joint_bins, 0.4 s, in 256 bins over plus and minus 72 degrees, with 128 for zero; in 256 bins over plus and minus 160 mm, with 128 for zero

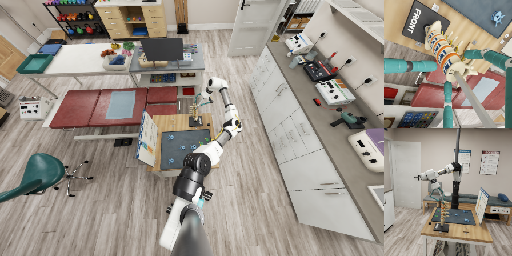R joints -49 57 76 65 -96 95 102, 207 -784 1083, 36 15 -92, 84 37 39, 55, tips 0 -25 168, 33 19 200, -33 19 199. Torso joints 524. Base. Head -69 61. Camera -7 -76 2031, 17 -44 -88, -94 -35 0

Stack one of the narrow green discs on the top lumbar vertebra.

125 127 133 126 128 130 124 79 128 128 128 128 128 128 128 128 128 128 128 128 128 128 128
